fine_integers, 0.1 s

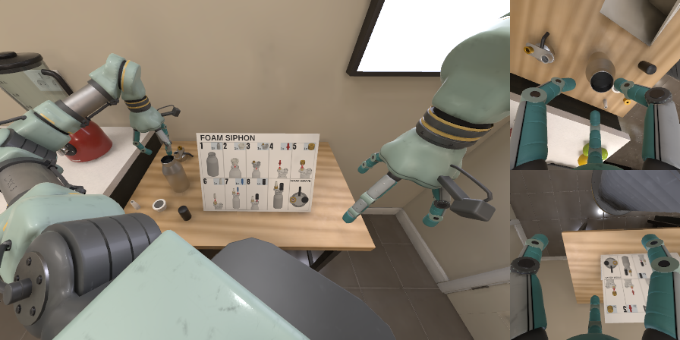R 378 -59 1143, 0 0 -100, 0 100 0, 142, tips 0 -82 147, 71 41 147, -71 41 147. L 308 584 1033, 0 0 -100, 0 -100 0, 66, tips 0 41 147, 36 -21 147, -35 -20 147. Base. Head 33 47. Camera 92 46 1424, 57 37 -73, 54 -84 0
37803,-5944,114253,3,-31394,20,14210,0,-8185,14667,7071,4081,14674,-7072,4081,14673,30797,58429,103284,-31400,-5,46,6576,0,4082,14684,3558,-2055,14667,-3538,-2015,14690,0,0,0,5711,8203

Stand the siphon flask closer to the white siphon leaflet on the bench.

37800,-5950,114259,3,-31392,12,14210,0,-8180,14669,7068,4079,14675,-7068,4079,14675,30788,58292,102981,-31429,-4,35,6634,0,4073,14684,3566,-2015,14696,-3571,-2025,14695,2,4,1,5702,8206
